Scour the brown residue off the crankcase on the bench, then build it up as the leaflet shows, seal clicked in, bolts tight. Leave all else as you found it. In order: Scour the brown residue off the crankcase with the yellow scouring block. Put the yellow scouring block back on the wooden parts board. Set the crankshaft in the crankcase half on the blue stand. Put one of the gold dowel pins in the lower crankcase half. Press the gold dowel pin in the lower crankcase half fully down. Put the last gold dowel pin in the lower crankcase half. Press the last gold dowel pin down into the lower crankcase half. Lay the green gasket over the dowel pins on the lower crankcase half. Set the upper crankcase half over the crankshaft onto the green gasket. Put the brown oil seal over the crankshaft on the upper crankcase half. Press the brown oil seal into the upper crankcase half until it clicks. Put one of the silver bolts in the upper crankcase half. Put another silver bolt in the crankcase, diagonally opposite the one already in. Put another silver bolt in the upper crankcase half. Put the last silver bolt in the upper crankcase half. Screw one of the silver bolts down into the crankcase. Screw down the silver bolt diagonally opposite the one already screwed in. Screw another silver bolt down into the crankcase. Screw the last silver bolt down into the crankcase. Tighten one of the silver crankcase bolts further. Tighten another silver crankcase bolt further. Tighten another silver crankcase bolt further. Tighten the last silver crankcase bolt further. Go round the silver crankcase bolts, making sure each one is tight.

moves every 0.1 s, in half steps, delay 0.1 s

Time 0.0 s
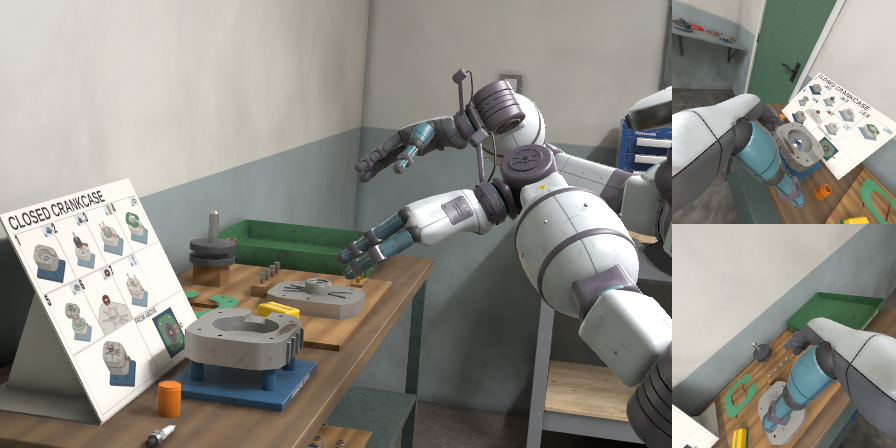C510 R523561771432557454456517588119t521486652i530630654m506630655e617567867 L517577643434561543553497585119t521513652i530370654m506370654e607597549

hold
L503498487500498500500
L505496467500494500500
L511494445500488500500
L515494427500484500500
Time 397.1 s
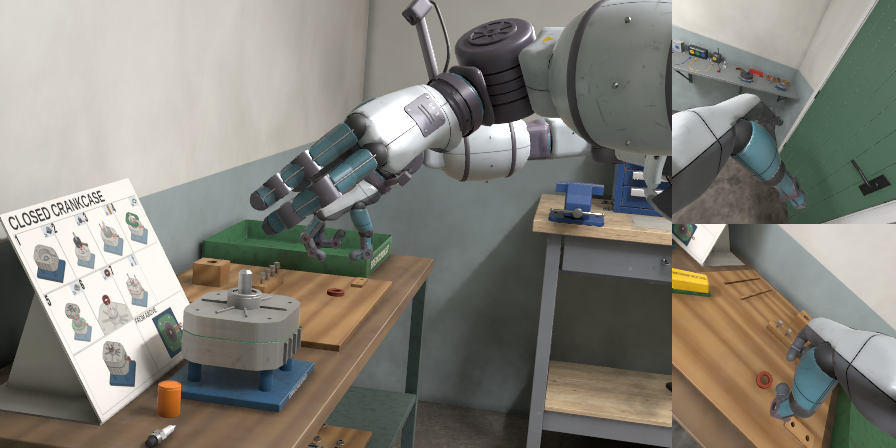C510 R505611781501600501400501495028t524525633i525591635m509554592e642539793 L490536503422561513514496599119t521514652i530370654m506370654e627504455

R501538486498500501500
R500544484
R500542488
R501538493
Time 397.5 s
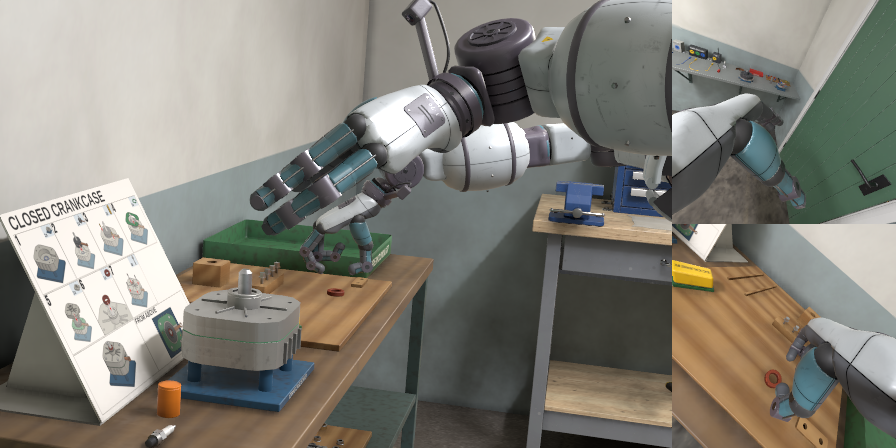C510 R505618779500600500400500495028t524525633i525591635m509554592e641540793 L490536503422561513514496599119t521514652i530370654m506370654e627504455

R501530497
R502528499
R502520499501500502500
R500510500
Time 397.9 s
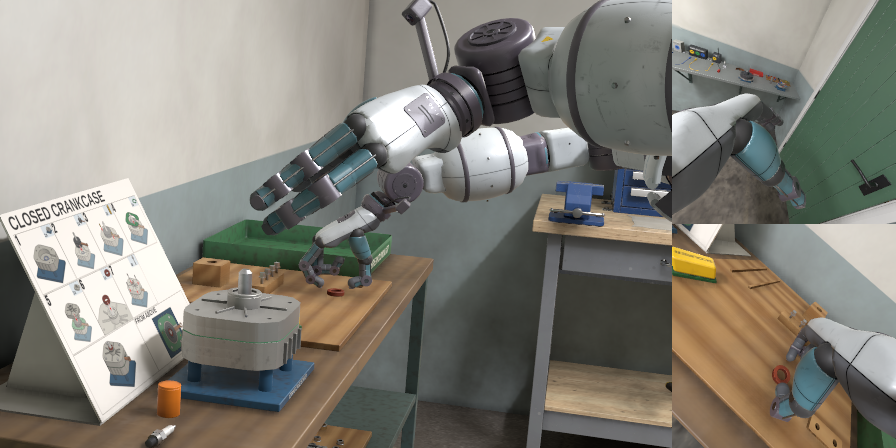C510 R505625778500600500400500495028t524525633i525591635m509554592e640542793 L490536503422561513514496599119t521514652i530370654m506370654e627504455

hold
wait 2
R500502500
R500506500
R500508500
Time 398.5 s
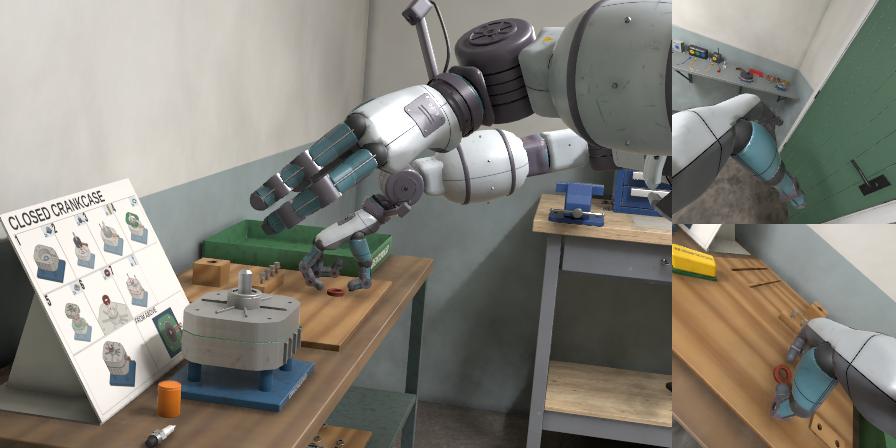C510 R505625778500600500400500495028t524525633i525591635m509554592e640542793 L490536503422561513514496599119t521514652i530370654m506370654e627504455

R502510499
R500510500
R500510500
R500508500
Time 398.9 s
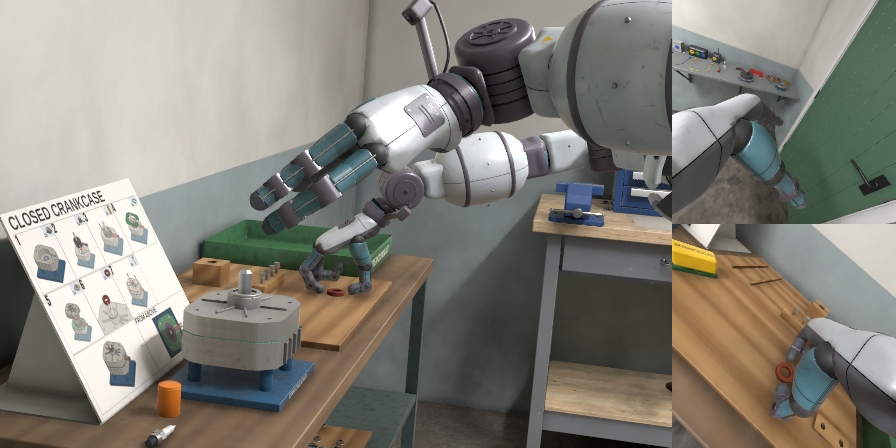C510 R505627778500600500400500495028t524525633i525591635m509554592e640543793 L490536503422561513514496599119t521514652i530370654m506370654e627504455

R500500500
hold
Ri499501501
hold
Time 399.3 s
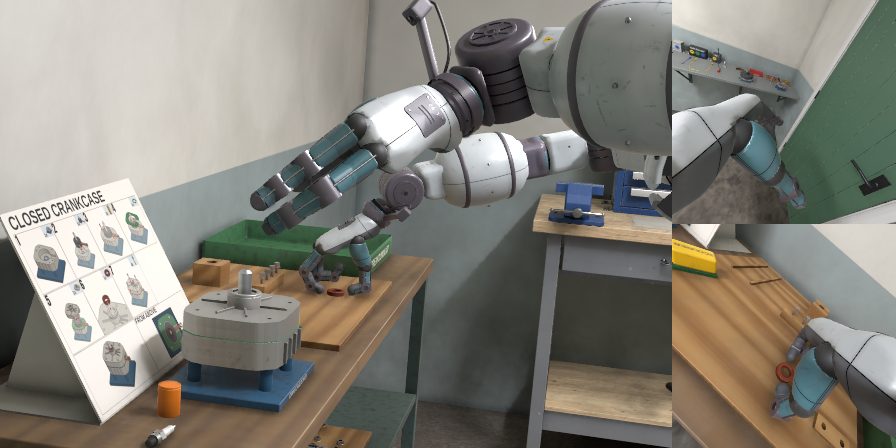C510 R505627778499600500400499495028t524525633i525591635m509554592e640543793 L490536503422561513514496599119t521514652i530370654m506370654e627504455

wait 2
Rt500501500i500499500
R500500500499500498500t500505500i500496500
Rt500508500i501492500
Rt500508500i500495500
Rt500502500i500495500
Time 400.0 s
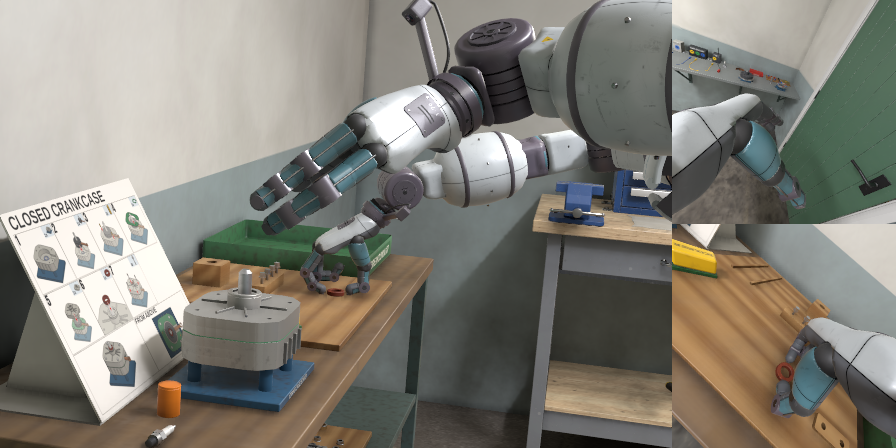C510 R505627778500600500400500495020t524530633i525586635m509554592e640543793 L490536503422561513514496599119t521514652i530370654m506370654e627504455

R500500500t500501500i500496500
Rt500495500i500499500
Rt500499499i500499499m500500499
Rt501502499i501498499m500500496
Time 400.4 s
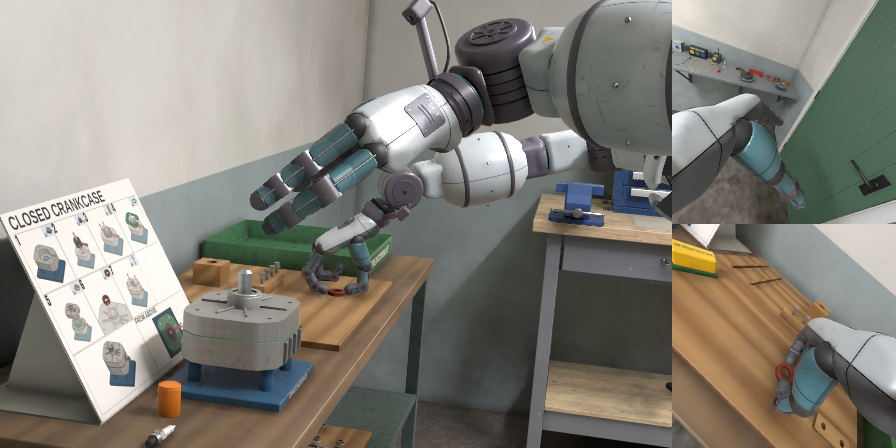C510 R505627778500600500400500495018t524530633i526583635m509554592e640543793 L490536503422561513514496599119t521514652i530370654m506370654e627504455

Rt501506499i501494498
Rm500500496
Rt500505499i500494499m500500496
Ri501495499m500500496
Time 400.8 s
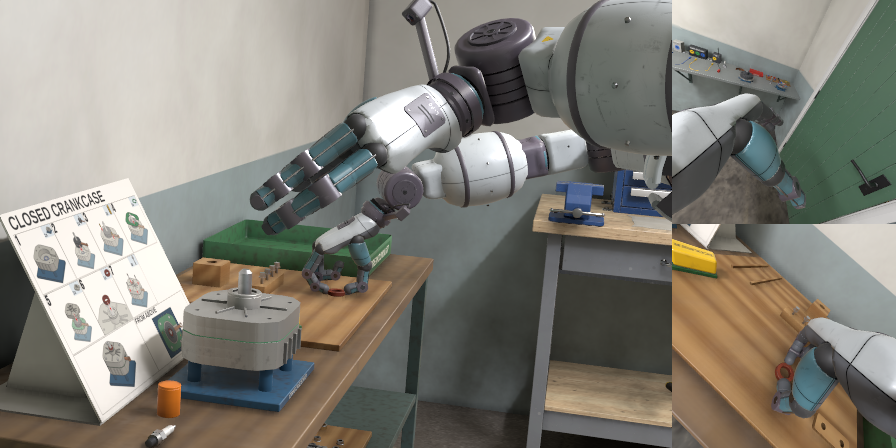C510 R505627778500600500400500495015t524532633i526581634m509554588e640543793 L490536503422561513514496599119t521514652i530370654m506370654e627504455

Rt500505499i501494499m500500496
Ri501494498m500500496
R500490500m500500496
R500470500
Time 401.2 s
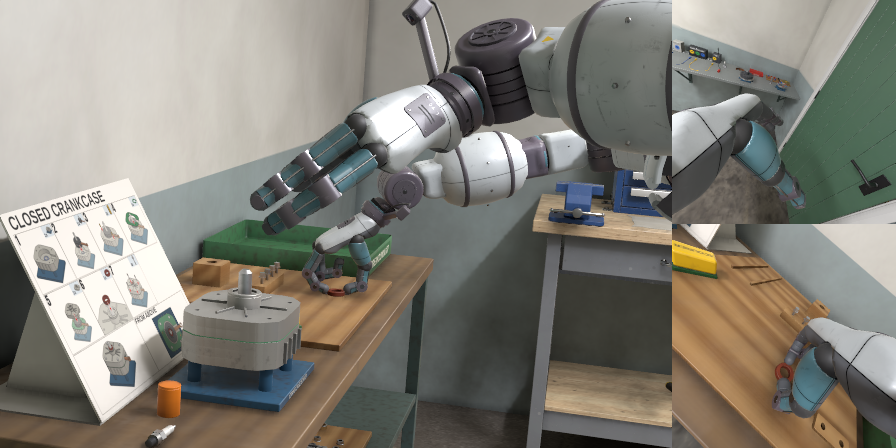C510 R505627778500600500400500495015t524533633i526581635m509554583e640543793 L490536503422561513514496599119t521514652i530370654m506370654e627504455

R497446490m500501497
R493430472
R486422450
R482418435
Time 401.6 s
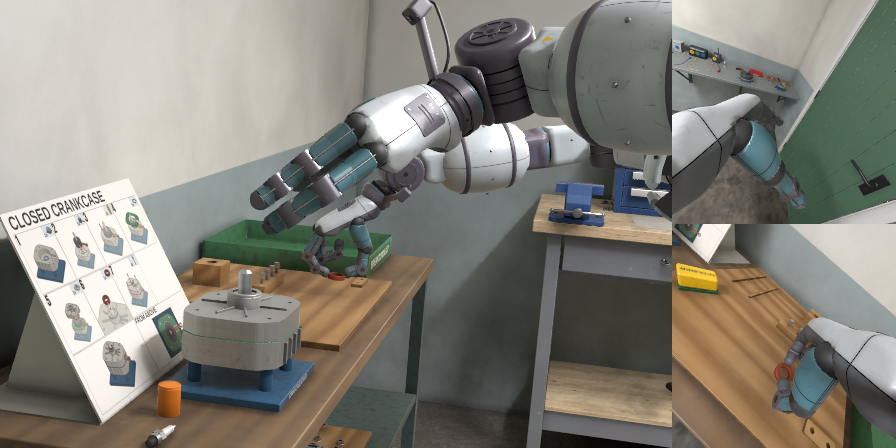C510 R504616774500600500400500495015t524533634i526581635m509555579e641541793 L490536503422561513514497599119t521514652i530370654m506370654e627504455

R480416427
R480414427e470478499
R480416427e464478497
R480418422
